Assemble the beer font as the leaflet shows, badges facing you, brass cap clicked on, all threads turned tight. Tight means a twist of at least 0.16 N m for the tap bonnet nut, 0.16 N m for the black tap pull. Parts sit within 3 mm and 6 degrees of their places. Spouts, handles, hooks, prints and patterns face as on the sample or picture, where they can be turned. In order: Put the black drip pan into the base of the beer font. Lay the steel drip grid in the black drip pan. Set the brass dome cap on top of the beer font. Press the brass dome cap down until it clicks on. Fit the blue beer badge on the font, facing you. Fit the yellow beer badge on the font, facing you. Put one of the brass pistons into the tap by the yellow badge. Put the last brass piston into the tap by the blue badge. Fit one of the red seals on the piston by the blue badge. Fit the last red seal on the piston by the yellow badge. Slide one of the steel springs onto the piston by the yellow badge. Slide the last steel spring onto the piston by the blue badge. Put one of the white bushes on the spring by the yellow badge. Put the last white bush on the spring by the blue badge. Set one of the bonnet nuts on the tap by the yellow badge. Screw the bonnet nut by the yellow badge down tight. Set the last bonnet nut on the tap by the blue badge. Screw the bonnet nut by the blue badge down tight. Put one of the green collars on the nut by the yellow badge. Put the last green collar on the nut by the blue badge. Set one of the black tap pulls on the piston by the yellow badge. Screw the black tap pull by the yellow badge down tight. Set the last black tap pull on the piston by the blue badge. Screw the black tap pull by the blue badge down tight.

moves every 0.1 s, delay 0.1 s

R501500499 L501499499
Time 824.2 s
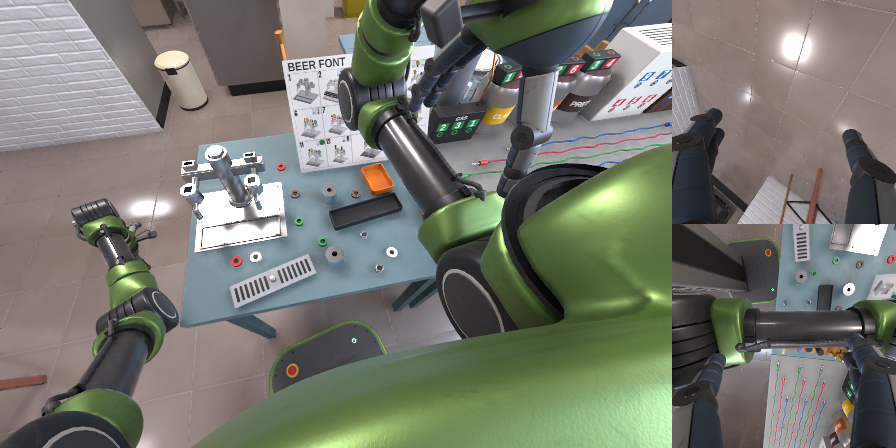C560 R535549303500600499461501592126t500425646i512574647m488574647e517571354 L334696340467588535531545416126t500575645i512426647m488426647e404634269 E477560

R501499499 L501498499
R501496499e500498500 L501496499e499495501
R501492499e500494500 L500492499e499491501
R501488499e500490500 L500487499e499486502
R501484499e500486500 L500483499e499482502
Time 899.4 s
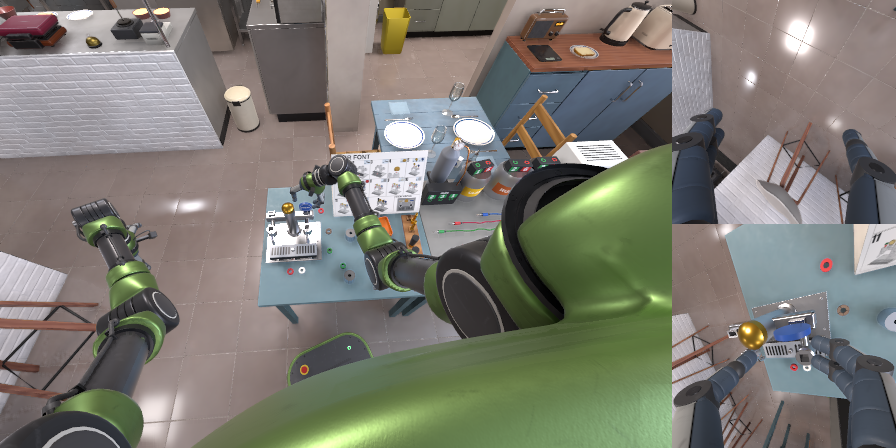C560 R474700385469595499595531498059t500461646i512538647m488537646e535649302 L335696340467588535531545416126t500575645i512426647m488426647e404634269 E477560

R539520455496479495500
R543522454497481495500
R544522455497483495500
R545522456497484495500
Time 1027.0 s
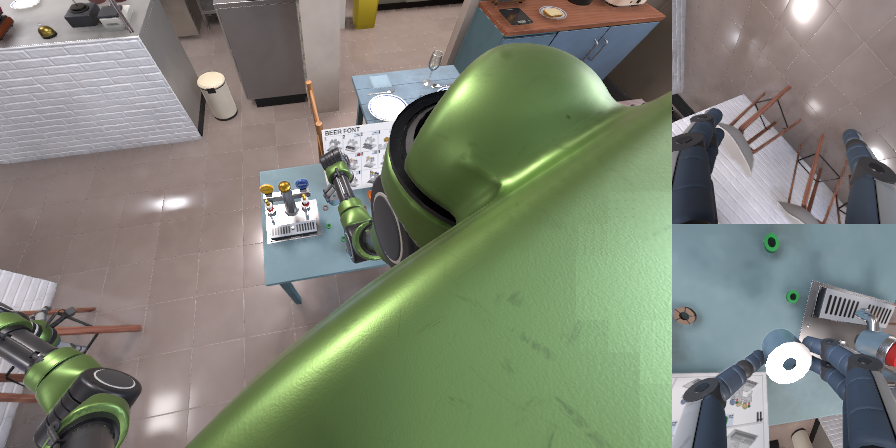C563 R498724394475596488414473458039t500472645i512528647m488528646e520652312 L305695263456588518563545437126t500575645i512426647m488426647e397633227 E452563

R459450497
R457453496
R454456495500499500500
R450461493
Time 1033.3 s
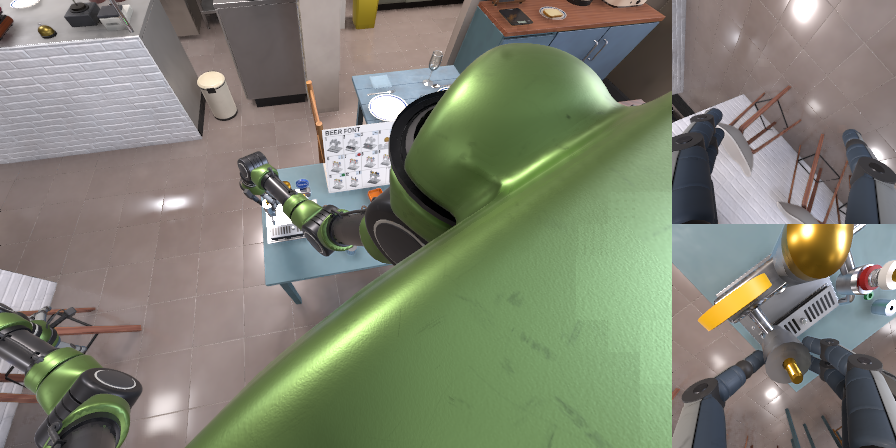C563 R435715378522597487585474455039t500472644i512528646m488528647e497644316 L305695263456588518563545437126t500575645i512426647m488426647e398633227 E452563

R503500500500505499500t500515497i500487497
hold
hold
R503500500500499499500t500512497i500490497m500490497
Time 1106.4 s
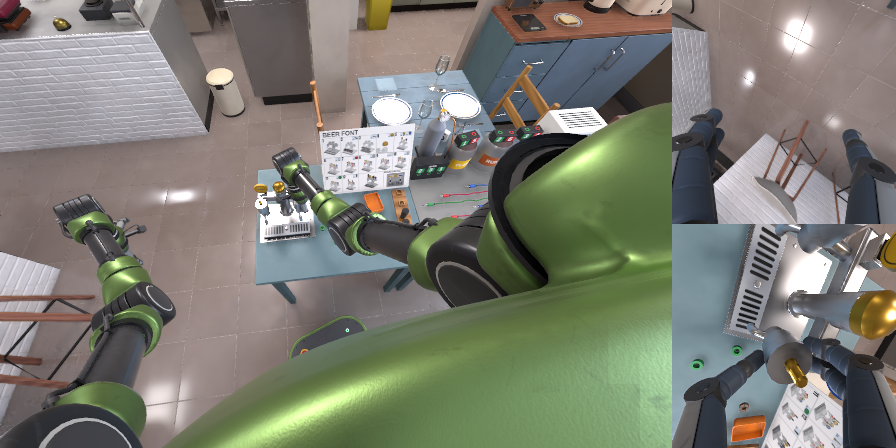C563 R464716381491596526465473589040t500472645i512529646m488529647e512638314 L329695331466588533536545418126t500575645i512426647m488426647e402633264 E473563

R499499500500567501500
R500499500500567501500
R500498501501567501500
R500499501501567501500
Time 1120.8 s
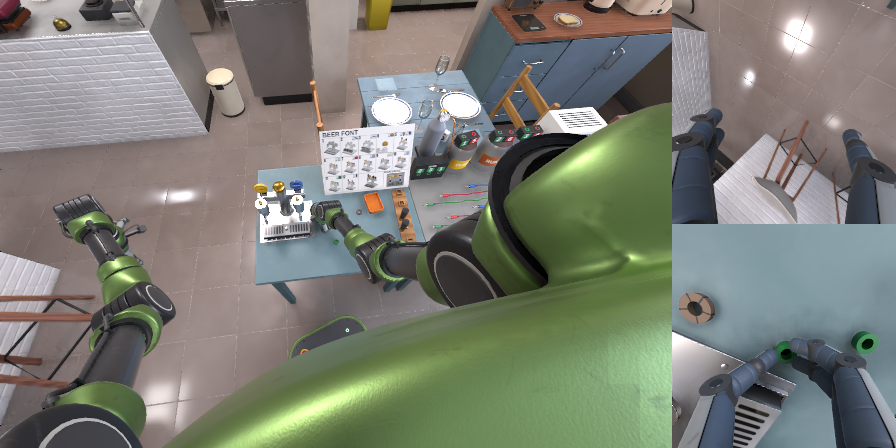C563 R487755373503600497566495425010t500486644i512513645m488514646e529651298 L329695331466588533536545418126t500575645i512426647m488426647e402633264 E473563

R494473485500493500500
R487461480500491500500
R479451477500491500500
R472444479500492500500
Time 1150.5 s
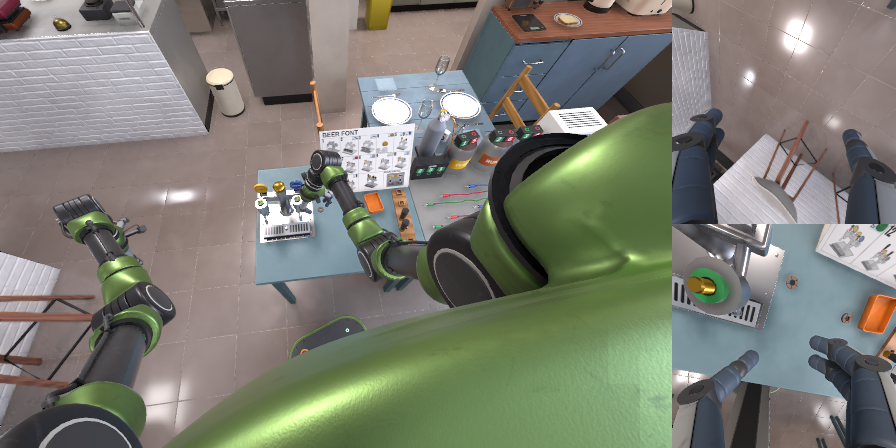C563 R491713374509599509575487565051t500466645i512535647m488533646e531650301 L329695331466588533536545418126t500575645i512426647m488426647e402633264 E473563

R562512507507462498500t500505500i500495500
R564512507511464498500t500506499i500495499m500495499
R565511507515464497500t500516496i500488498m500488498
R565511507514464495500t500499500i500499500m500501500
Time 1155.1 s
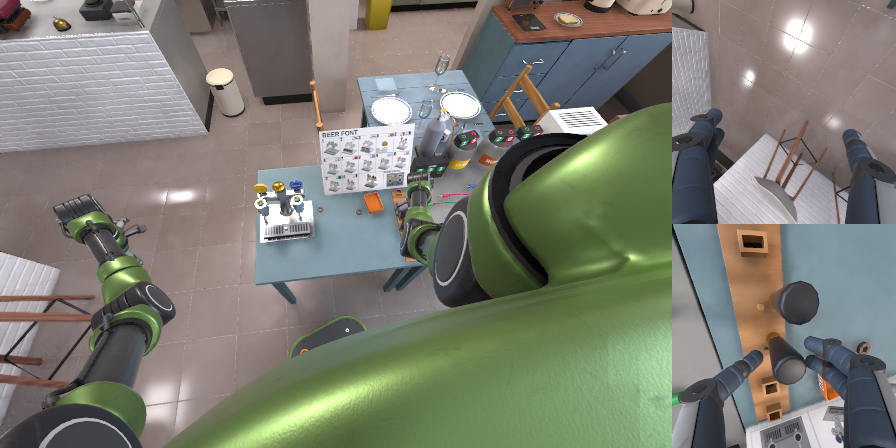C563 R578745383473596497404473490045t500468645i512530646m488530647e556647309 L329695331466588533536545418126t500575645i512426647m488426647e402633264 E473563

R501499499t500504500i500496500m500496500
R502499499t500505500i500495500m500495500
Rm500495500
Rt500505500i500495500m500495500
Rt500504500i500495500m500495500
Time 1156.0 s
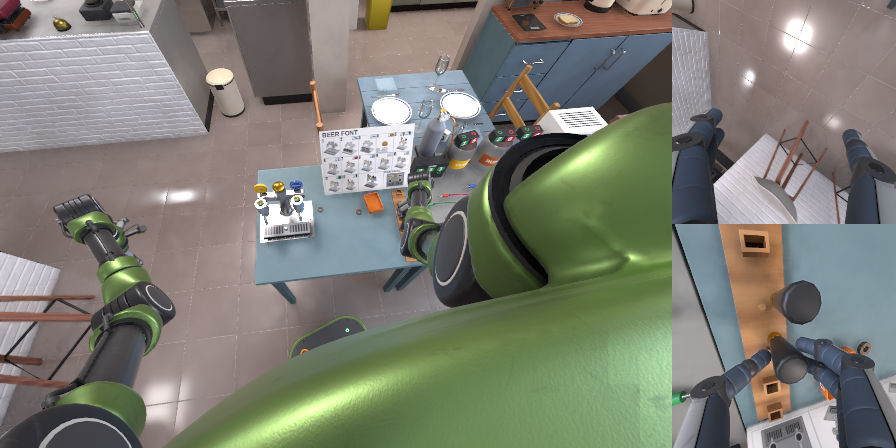C563 R578745384473596497404473490025t500478645i512520646m488520647e556646309 L329695331466588533536545418126t500575645i512426647m488426647e402633264 E473563

Rt500499500i500499500m500499500
Rt500506498i500496499m500495498
R500498498t500513495i500491497m500490496
R500492498t500518493i500487495m500487495
R500485499500499500500
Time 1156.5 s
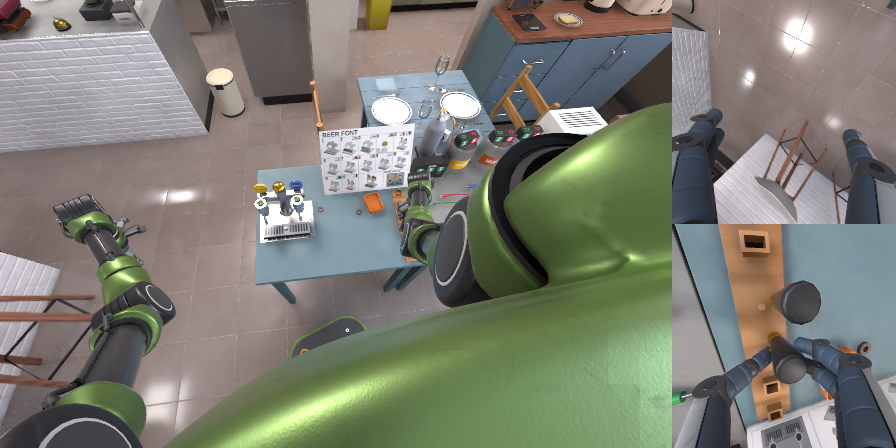C563 R578744383473596497404473490021t500480645i512518646m488518646e556647308 L329695331466588533536545418126t500575645i512426647m488426647e402633264 E473563

R500480499500498500500m500487496
R498479499500494500500
R487481498500487500500
R473482497500478500500
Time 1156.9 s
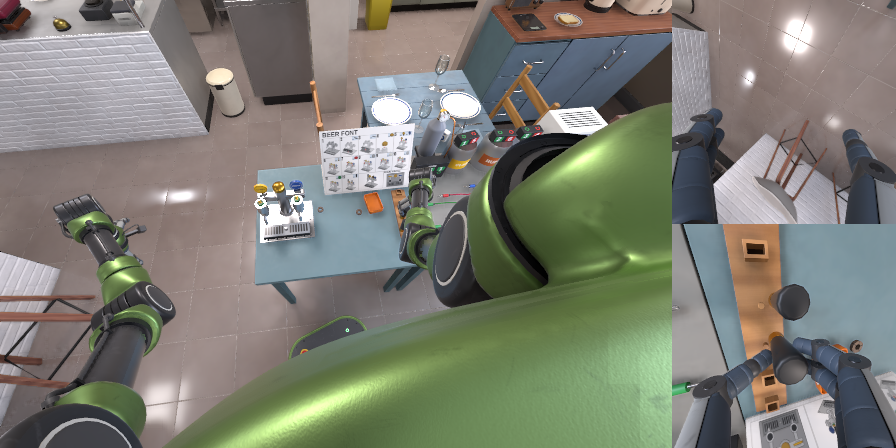C563 R578738383473596496405473486020t500480644i512518646m488518646e555649305 L329695331465588533536545418126t500575645i512426647m488426647e402633264 E473563

R456480495500474500500
R445478493500474500500
R438475492500477500500
R436474492500479501500
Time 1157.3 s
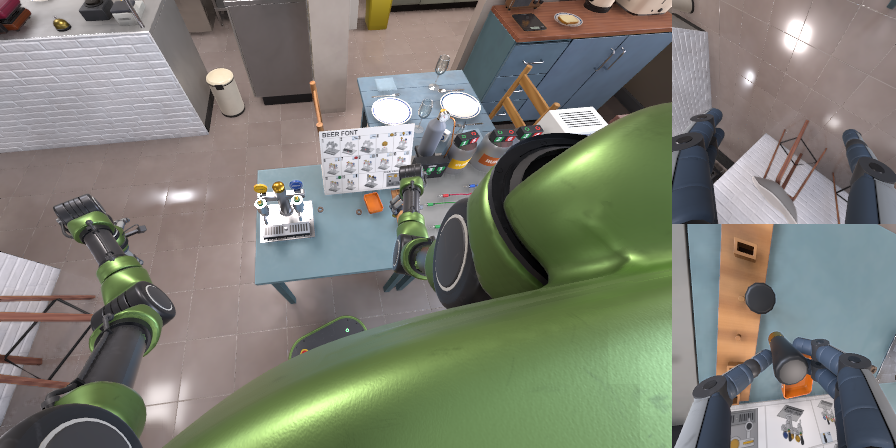C563 R563731382476596488413473459020t500480644i512518646m488518646e548652297 L329695331465588533536545418126t500575645i512426647m488426647e401633264 E473563

R436474492500481501500
R437475492500482501500
R437475492500483501500
R437475493500484501500
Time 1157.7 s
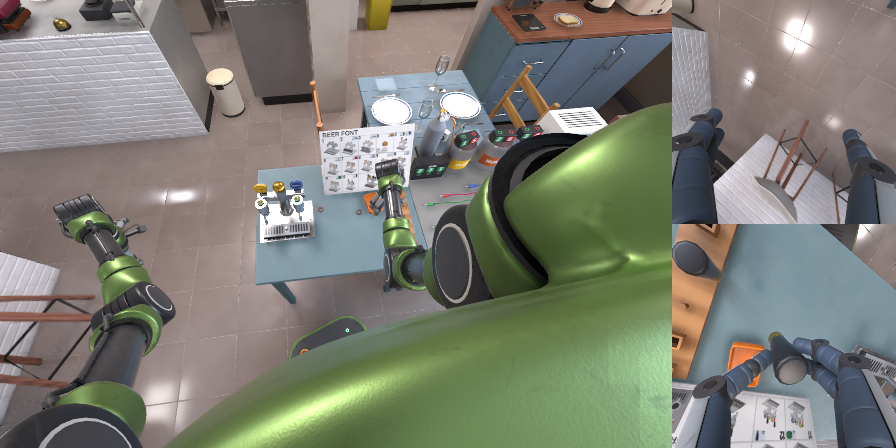C563 R541723380479596483425473439020t500480644i512518646m488518646e543654293 L329695331465588533536545418126t500575645i512426647m488426647e402633265 E473563

R437475493500484501500
R436475493499484501500
R436475493499485501500
R436475493500485501500
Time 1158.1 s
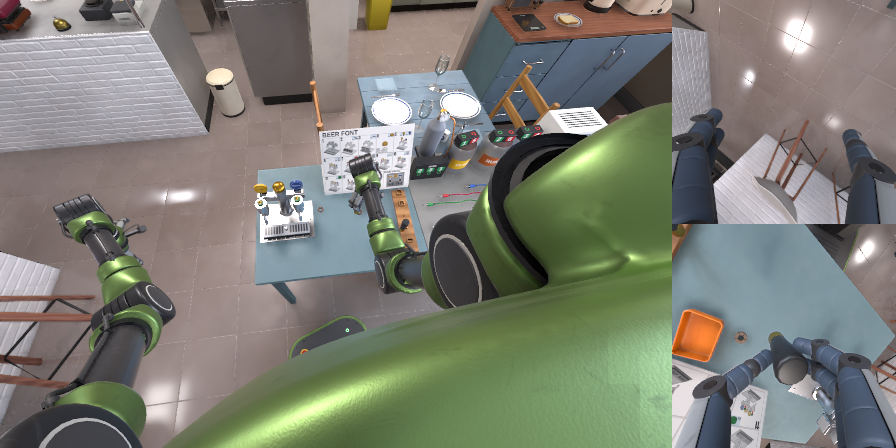C563 R516713377483596478440472425020t500480644i512518646m488518646e538653293 L329695331466588533536545418126t500575645i512426647m488426647e402633265 E473563

R436477493500485500500
R436477494500484500500
R436477495500484501500
R436478495500484501500
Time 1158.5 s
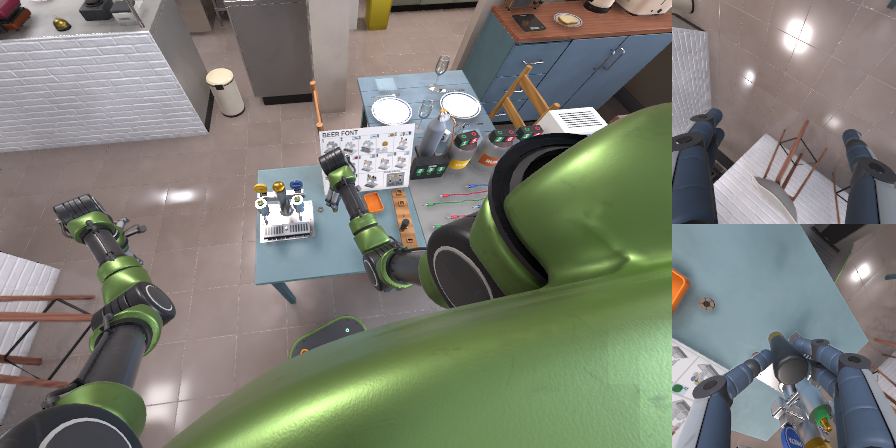C563 R493705376488596476455473415020t500480644i512518646m488518646e530651297 L329695331466588533536545418126t500575645i512426647m488426647e402633264 E473563

R436479496500484501500
R435479497500483500500
R435480497500482500500
R435480498500481501500
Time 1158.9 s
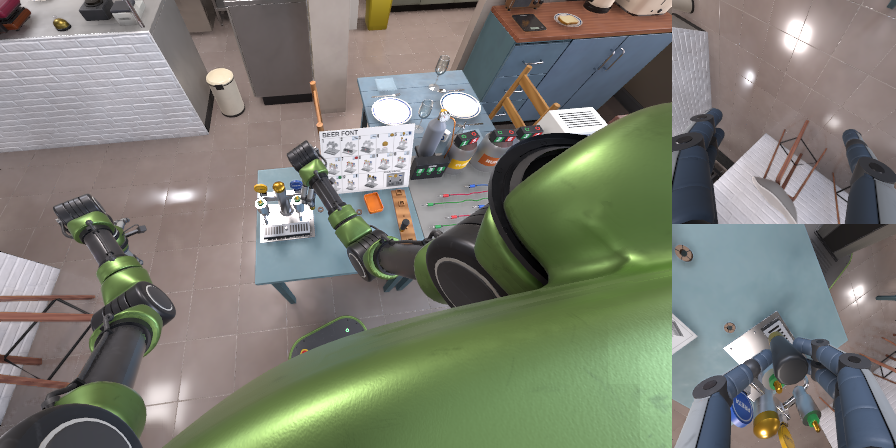C563 R473699375493596474471473408020t500480644i512518646m488518646e519646303 L329695331466588533536545418126t500575645i512426647m488426647e402633264 E473563

R435482500500480501500
R434483501500479501500
R434485503500476501500
R435487504500473501500
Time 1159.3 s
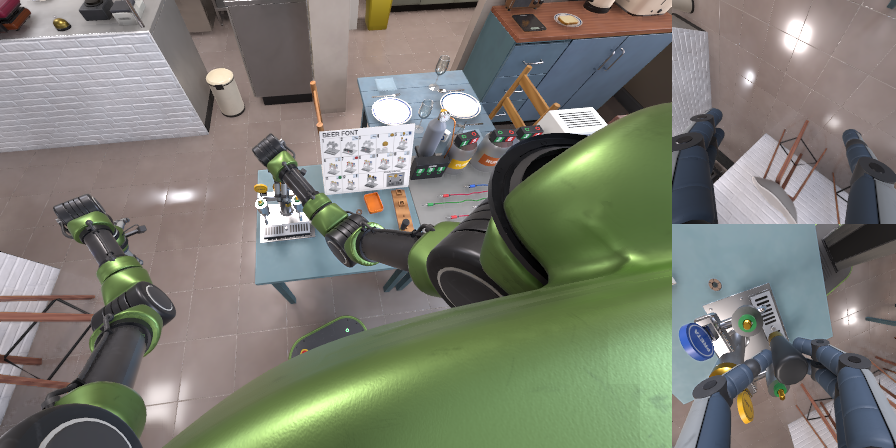C563 R450693375499596472495472404020t500480644i512518646m488518646e505637310 L329695331466588533536545418126t500575645i512426647m488426647e402633264 E473563

R441490506500469501500
R450493506501467500500
R468497505501472501500
R484499503501480501500
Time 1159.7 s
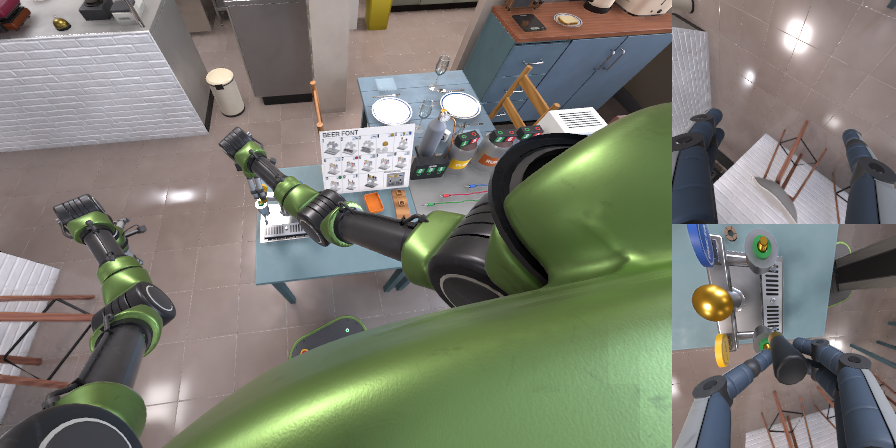C563 R430691378510596473530472409020t500480644i512518646m488518646e492622317 L329695331466588533536545418126t500575645i512426647m488426647e403633264 E473563

R498501501500489501500
hold
R503499499
hold
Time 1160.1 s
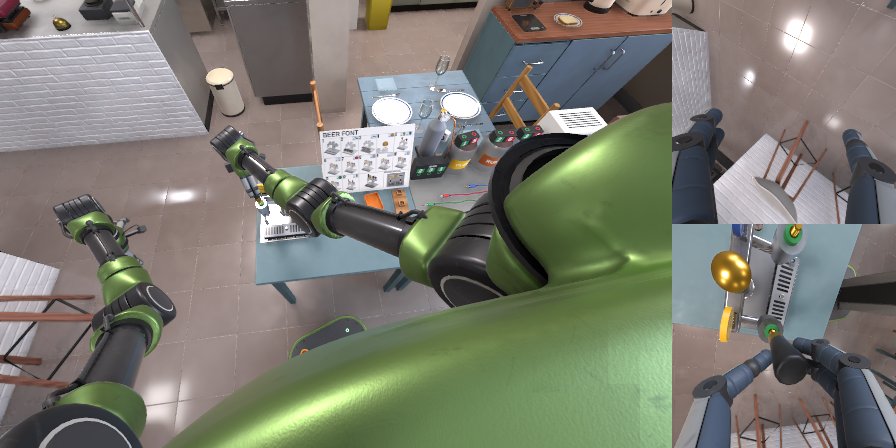C563 R427691379513596475543472414020t500480644i512518646m488518646e491621318 L329695331466588533536545418126t500575645i512426647m488426647e402633264 E473563

hold
hold
hold
R503499499
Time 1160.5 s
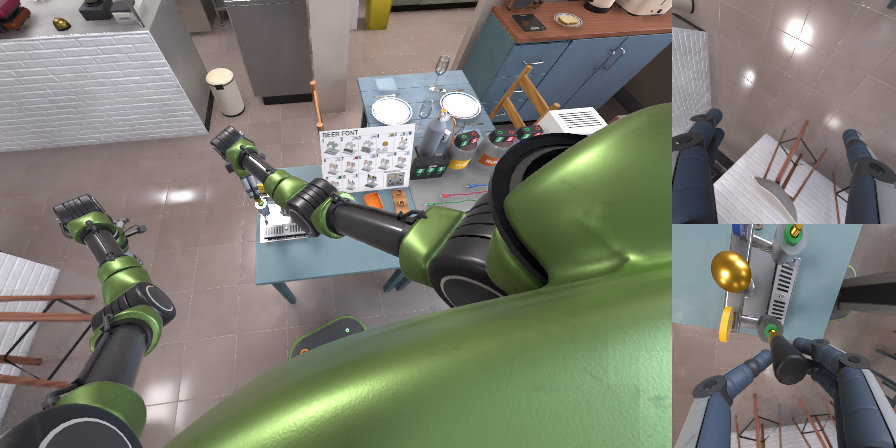C563 R427691378513596475543472414020t500480644i512518646m488518646e491621318 L329695331466588533536545418126t500575645i512426647m488426647e403633264 E473563

R504498499
R504498499
hold
hold
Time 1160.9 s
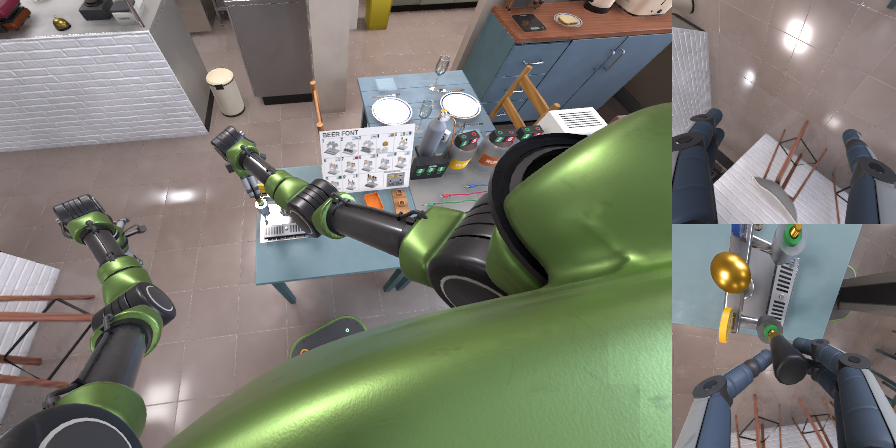C563 R428691378513596475543472414020t500480644i512518646m488518646e491621318 L329695331466588533536545418126t500575645i512426647m488426647e402633264 E473563

hold
R502500499501500501500
R503502499502500501500
R503504499503500501500
R503505499503500501500
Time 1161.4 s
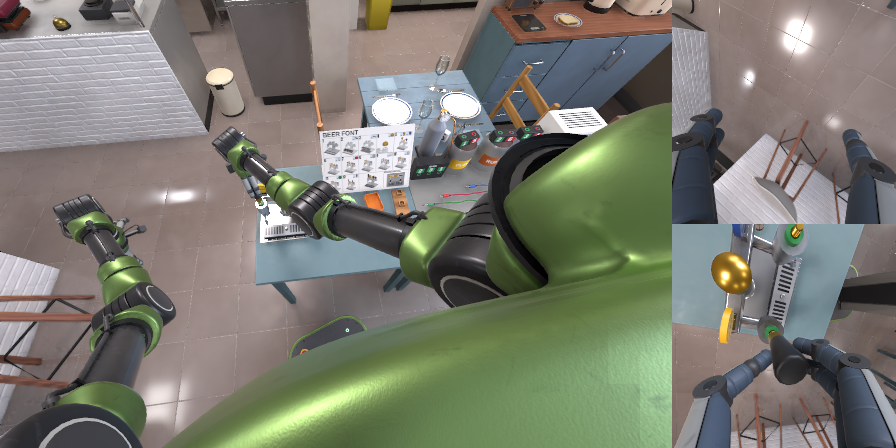C563 R428692379512597477543474413020t500480644i512518646m488518646e492623317 L329695331466588533536545418126t500575645i512426647m488426647e403633264 E473563

R502506499
R502507499
R502507500
R502507500
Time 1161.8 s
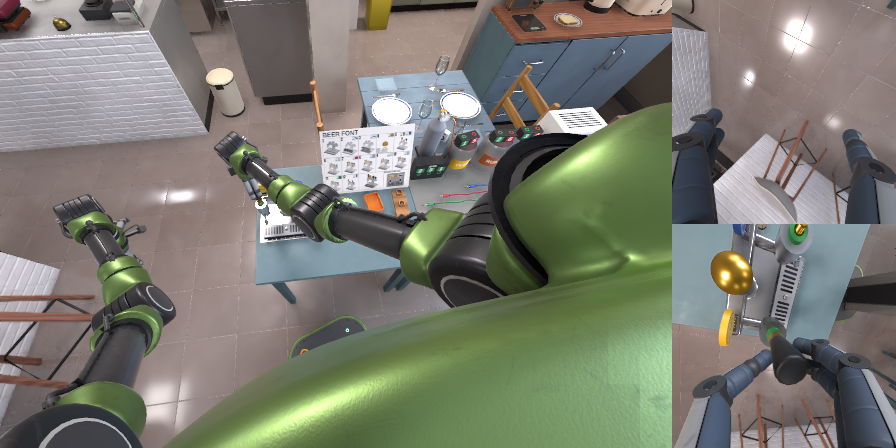C563 R428695379511597478543476413020t500480644i512518646m488518646e492623317 L329695331466588533536545418126t500575645i512426647m488426647e402633264 E473563

hold
hold
hold
R503501499500511501500
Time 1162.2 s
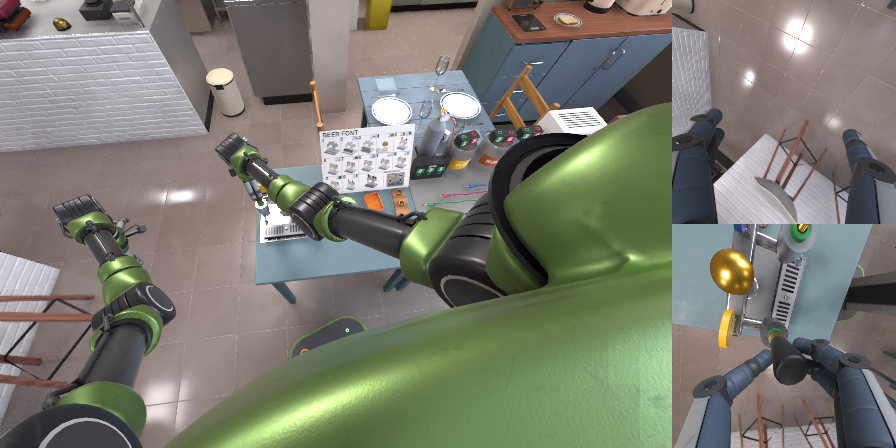C563 R428696379511597478543476413020t500480644i512518646m488518646e492623317 L329695331466588533536545418126t500575645i512426647m488426647e402633264 E473563

R503501499500524501500
R504501499500541500500
R504501499500552500500
R504501499500559500500
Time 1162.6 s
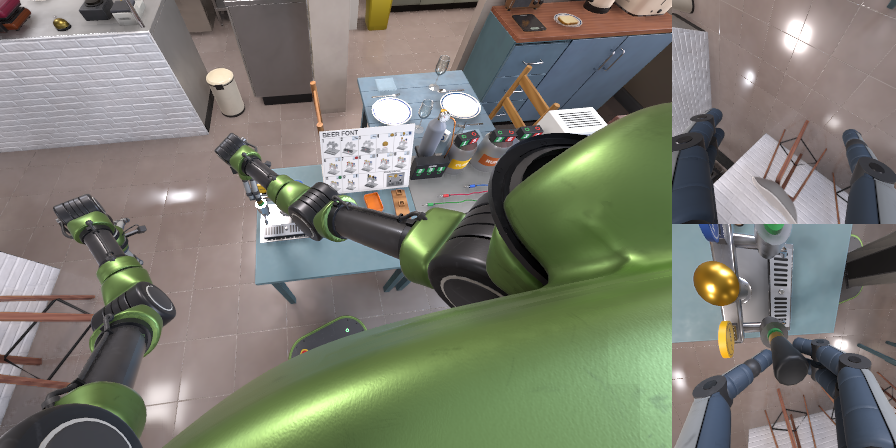C563 R428696379499597476497476403020t500481644i512518646m488518646e491622317 L329695331466588533536545418126t500575645i512426647m488426647e402633264 E473563

R504501498500562500500
R505501498499562500500t500514495m500487495
R505501498499562500500
R505501498499562500500
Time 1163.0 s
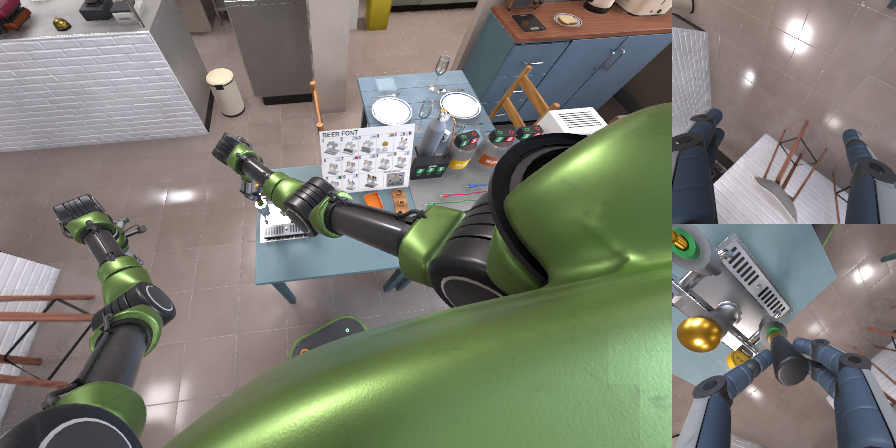C563 R428696379484597481439475424020t500481644i512518646m488518646e489618319 L329695331466588533536545418126t500575645i512426647m488426647e402633265 E473563

R505500497500561500500
R505500496499555500500
R504500496499545500500
R504500497499528500500
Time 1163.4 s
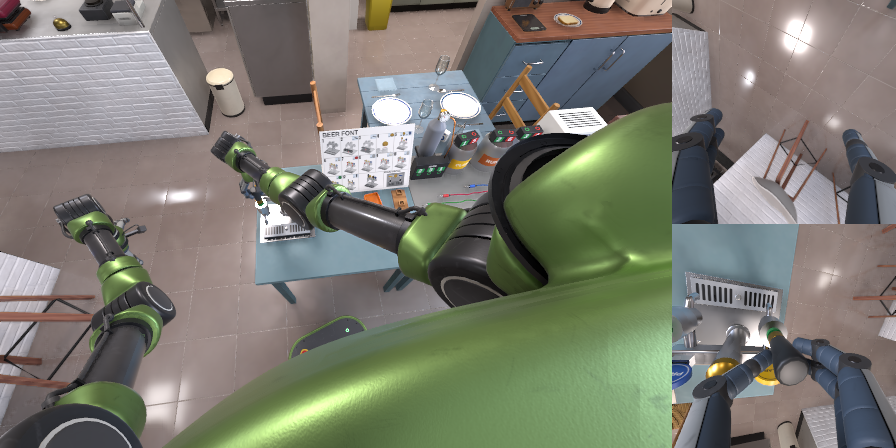C563 R428696379476597495406475478020t500480644i512518646m488518646e487615321 L329695331466588533536545418126t500575645i512426647m488426647e402633264 E473563

hold
hold
hold
R502501498t500511496i500491497m500490496
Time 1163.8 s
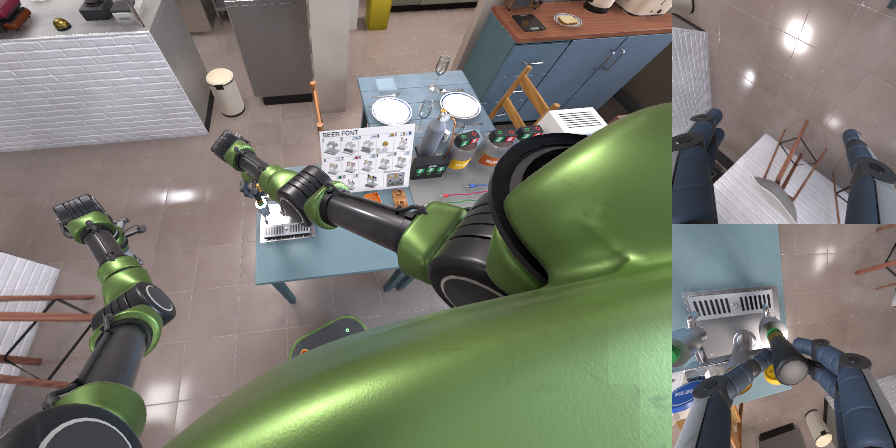C563 R429696379476597497404476489020t500480644i512518646m488518646e487614321 L329695331466588533536545418126t500575645i512426647m488426647e402633264 E473563

Rt500504499i500497499m500496499
R502501498500499500500t500499500i500501500m500501500
R503500498500497500500t500498500i500502500m500502500
R503500498500488500500t500497500i500503500m500503500
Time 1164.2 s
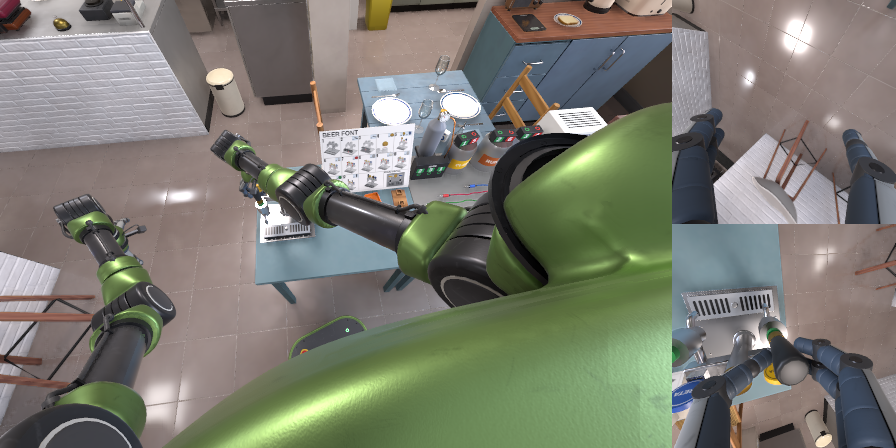C563 R429696379476597497404476487024t500478644i512520646m488520646e486613322 L329695331466588533536545418126t500575645i512426647m488426647e402633264 E473563

R503500499500476500500t500496500i500504500m500504500
R502499500500460501500t500494500i500506500m500507500
R501498500500449501500t500496501
R501497500500442501500
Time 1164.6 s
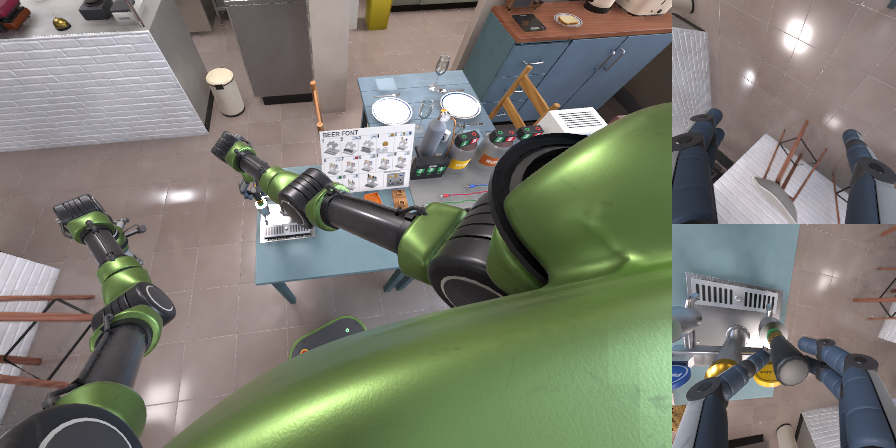C563 R429696379478597487417475451035t500473645i512525646m488525646e488616320 L329695331466588533536545418126t500575645i512426647m488426647e403633264 E473563

R501497500500440500500t500499501
R501498500500439500500
R501499500500439500500i500500501
R500499500500439501500
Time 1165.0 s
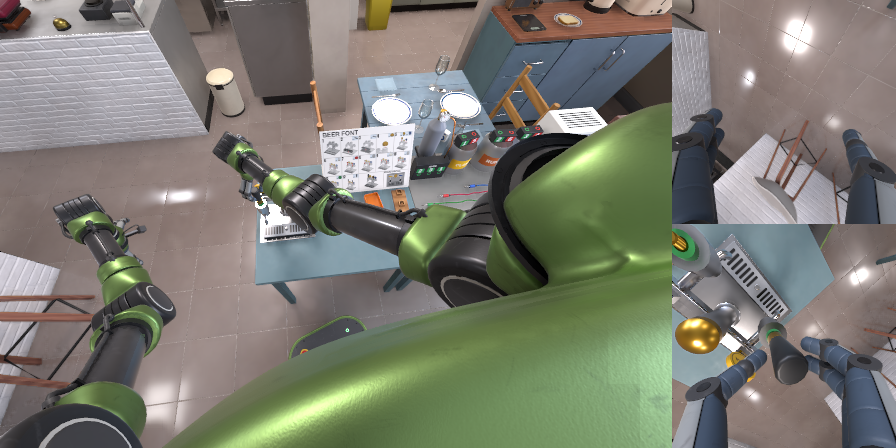C563 R428696379493596474471473408037t500472646i512527646m488527646e490619319 L329695331466588533536545418126t500575645i512426647m488426647e402633264 E473563

R500498500500441501500
R500498499500448500500
R501498499500458500500
R502498499500473500500
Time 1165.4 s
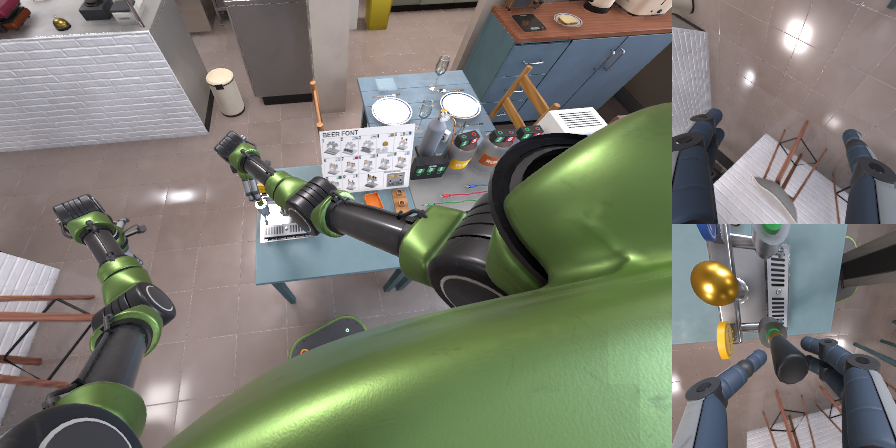C563 R428696379510596474532472409037t500472646i512526647m488527646e490620319 L329695331466588533536545418126t500575645i512426647m488426647e402633264 E473563

hold
hold
hold
hold
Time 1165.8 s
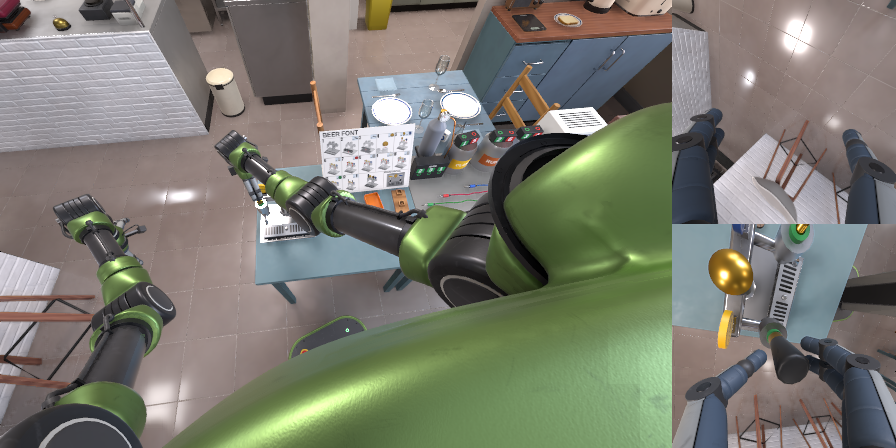C563 R428695379512596475543472414037t500472646i512526647m488527646e491620319 L329695331466588533536545418126t500575645i512426647m488426647e402633264 E473563

Rt500505500i500494500m500495500
R502499498500501500500
Rt500505500i500494500
R502499499500502500500t500505500i500494500m500495500
Rt500505500i500494500m500495500
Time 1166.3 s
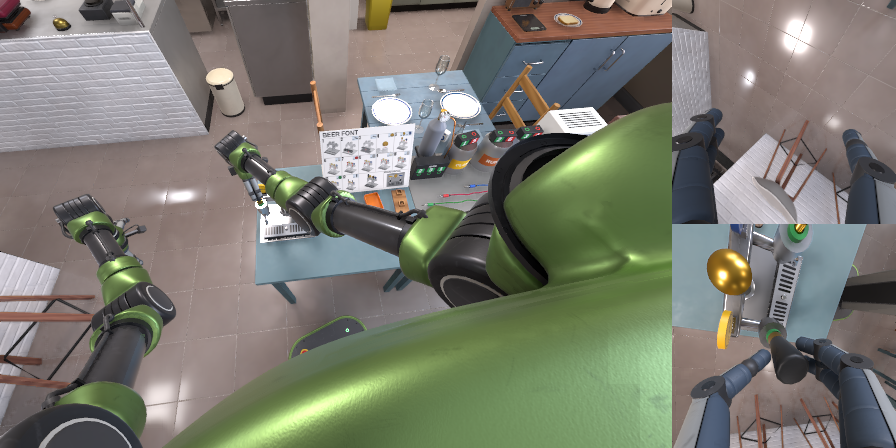C563 R428696379512596475542472413026t500478646i512520647m488522646e491620319 L329695331466588533536545418126t500575645i512426647m488426647e402633264 E473563

R502499499500504500500t500501500i500497500m500495500
R503499499500514500500t500501499i500498499m500499500
R504500499500528501500t500508497i500493497m500496498
R505500499500546501500t500515495i500489496m500491497
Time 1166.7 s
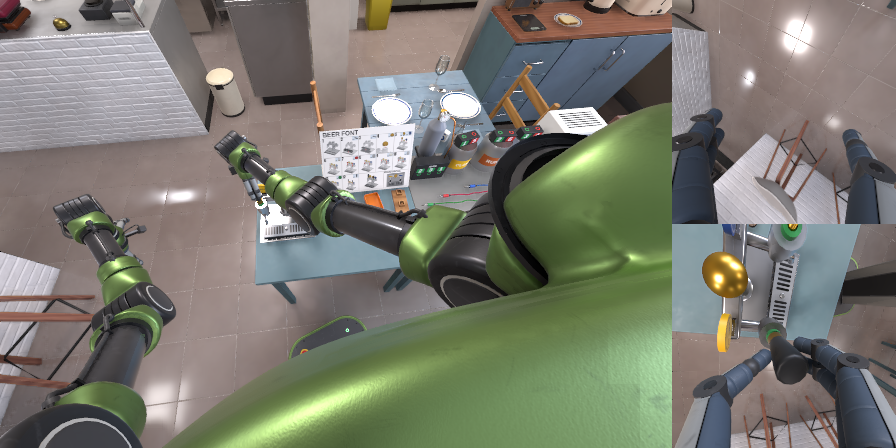C563 R428696379508596474528472408023t500479645i512518647m488520647e491620319 L329695331466588533536545418126t500575645i512426647m488426647e402633264 E473563

R505500499500560501500t500519493i500486495m500487495
R505500498499569500500
R505500498499572500500i500486495
R505499497499572500500t500516494
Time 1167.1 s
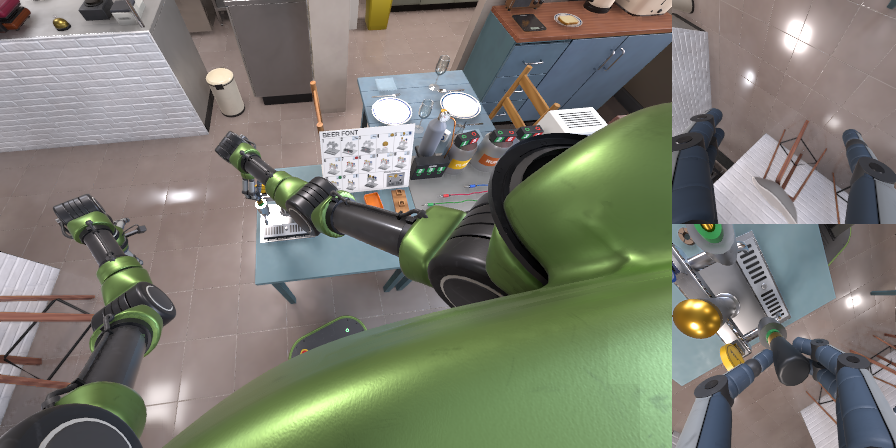C563 R429696379487596475456472415020t500481645i512518647m488519646e490619319 L329695331466588533536545418126t500575645i512426647m488426647e402633264 E473563

R504499497500572500500
R503499496500572500500
R503499496499572500500
R502499496499572501500
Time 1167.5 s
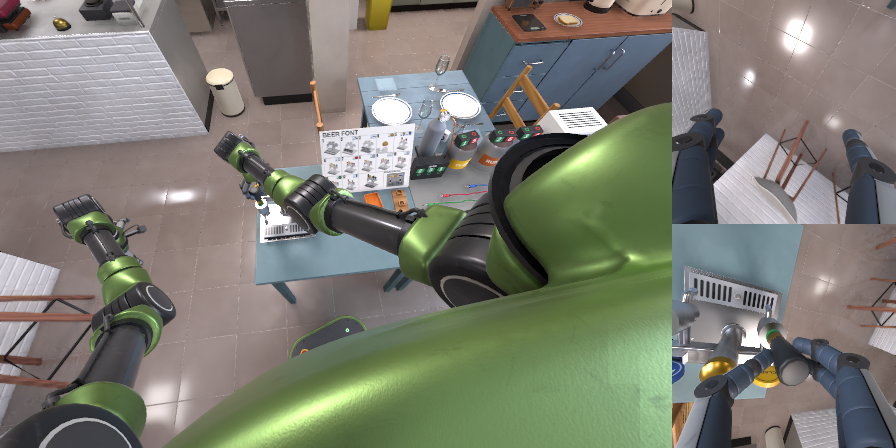C563 R429696378473596494406472478020t500481645i512518647m488519646e489618320 L329695331466588533536545418126t500575645i512426647m488426647e402633264 E473563

R502499496499572501500
R502499497499572501500
R501499497499572501500
R500499497499572501500
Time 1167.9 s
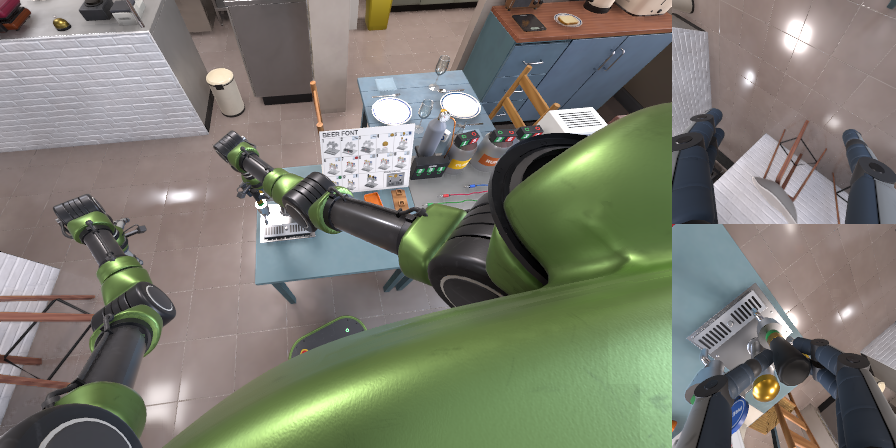C563 R429696378478596517423472557020t500481645i512518647m488519646e489617320 L329695331466588533536545418126t500575645i512426647m488426647e402633264 E473563

R500499498499572501500
R500499498499572501500
R500499499499572501500
R500499499499573501500
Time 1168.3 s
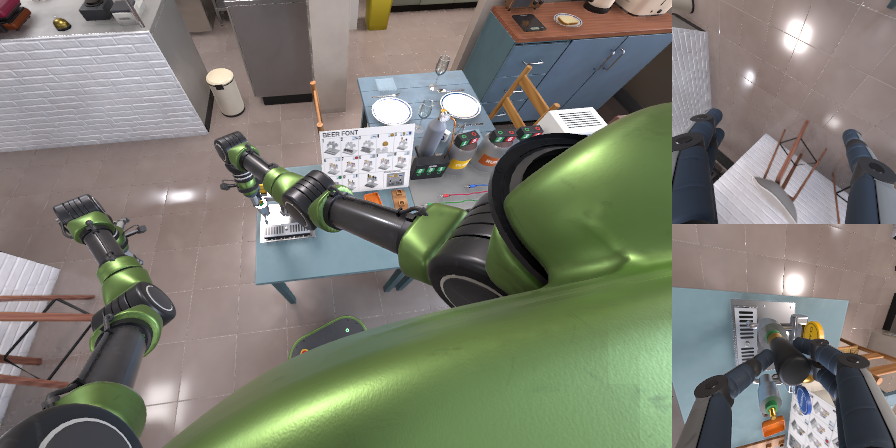C563 R428696378502596528505472596020t500481645i512518647m488519646e489617321 L329695331466588533536545418126t500575645i512426647m488426647e402633264 E473563

R500499500500573501500
R500499500500572501500
R500499501500572501500
R501499501500572501500
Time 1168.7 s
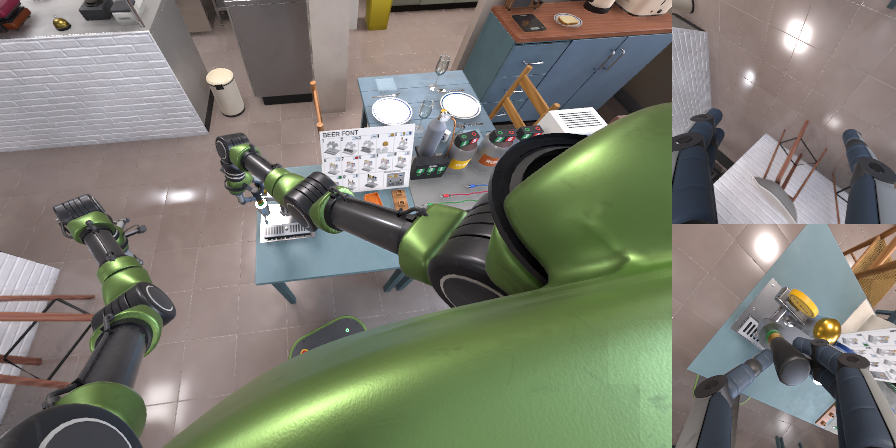C563 R428696378523596517577472558020t500481645i512518647m488519646e490618320 L329695331466588533536545418126t500575645i512426647m488426647e403633264 E473563

R502499501500572501500
R502499501500572501500
R502499502500570501500
R502499501500562501500
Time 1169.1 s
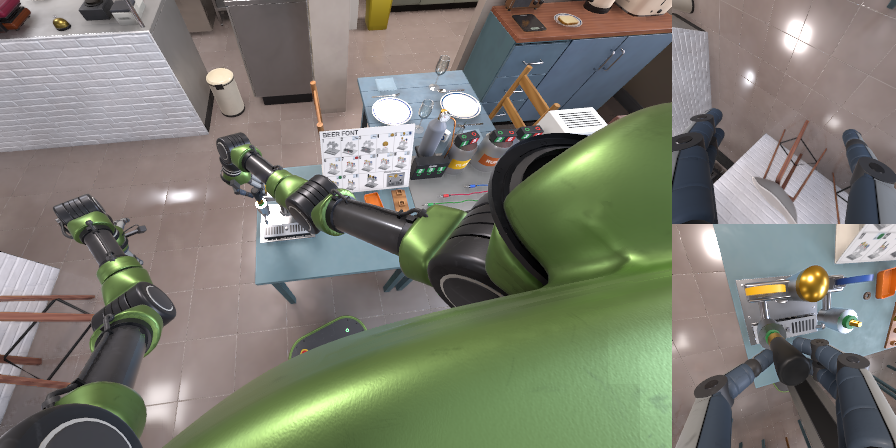C563 R428696379528596497595472489020t500481645i512518647m488519646e491619319 L329695331466588533536545418126t500575645i512426647m488426647e403633264 E473563

R502499501500550501500
R502499500500532501500
hold
hold
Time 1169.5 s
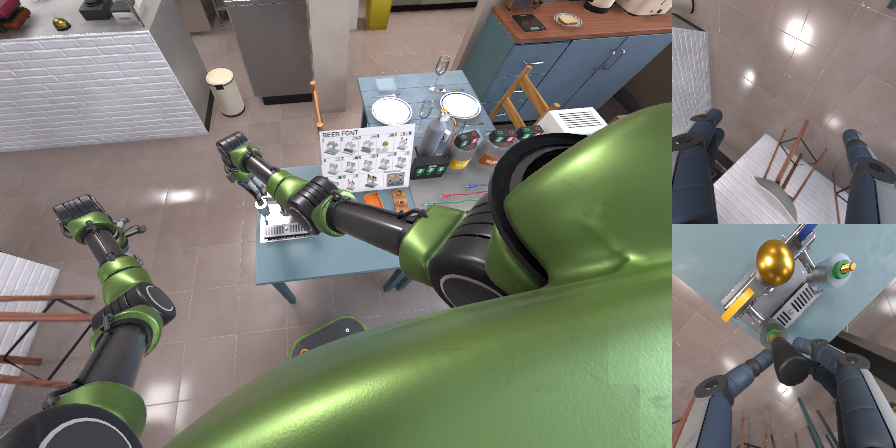C563 R428696379522596485580473447020t500481645i512518647m488519646e491620319 L329695331466588533536545418126t500575645i512426647m488426647e403633264 E473563

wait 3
Rt500512496i500489497m500490497
R502498498500499500500t500504499i500496499m500496499
Rt500499500i500501500m500501500
R502499498500496500500t500498500i500502500m500502500
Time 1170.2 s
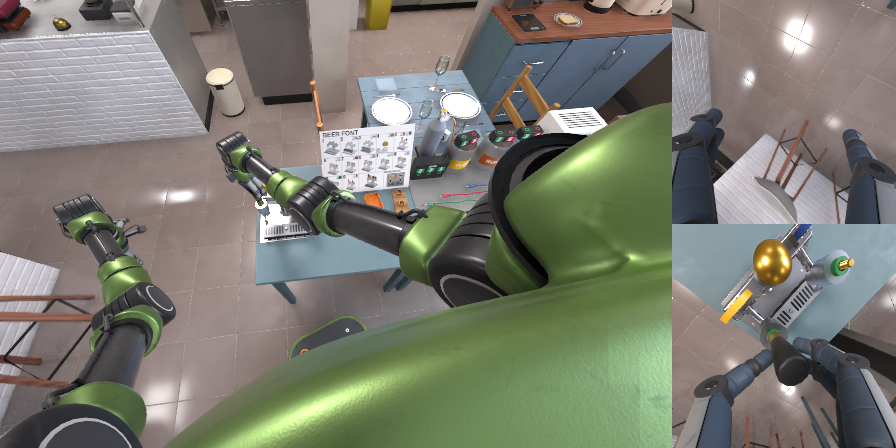C563 R428696379523596485580473447022t500480645i512518647m488520646e491620319 L329695331466588533536545418126t500575645i512426647m488426647e402633264 E473563

R502499498501486500500t500497500i500503500m500503500
R502499497501472499500t500496500i500504500m500504500
R502499496501454499500t500494500i500507500m500506500
R502498496500440499500m500504500
